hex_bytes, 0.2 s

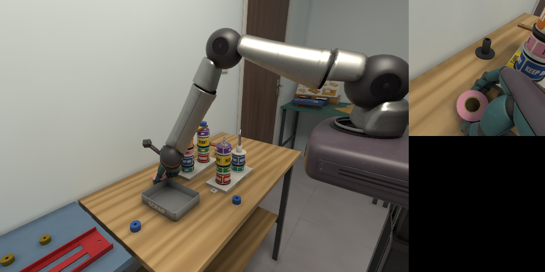R -183 462 746, -48 87 15, 29 0 96, 52, tips 15 11 124, 24 78 126, 7 79 126, -10 40 66, -21 39 60. Base. Camera 1283, 0 35 94, 100 0 0

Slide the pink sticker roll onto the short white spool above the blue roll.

80A8047F2800800800A178008887F47F580B7F47FD7AF7F480180C7EA7FD80E7E6800800800
